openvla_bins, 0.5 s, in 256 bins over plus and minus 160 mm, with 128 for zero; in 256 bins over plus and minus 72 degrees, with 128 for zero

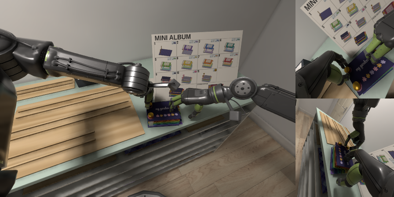R 138 57 528, -25 60 76, -92 -38 0, 67, tips 15 6 124, 23 88 125, 6 88 125, -10 40 66, -21 39 59. L 4 19 541, 5 71 70, -11 70 -70, 22, tips 13 -27 124, 23 -64 124, 5 -65 125, -10 -43 56, -22 -42 51. Base. Head 6 46. Camera 1267, 0 -70 -72

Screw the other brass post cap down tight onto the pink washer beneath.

129 128 128 128 128 128 139 128 128 128 128 128 128 128 128 128 128 128 128 128 128 128 129 129 128 127 75 75 68 129 129 128 129 126 129 129 126 128 128 131 134 128 130 133 128 128 128 128 128
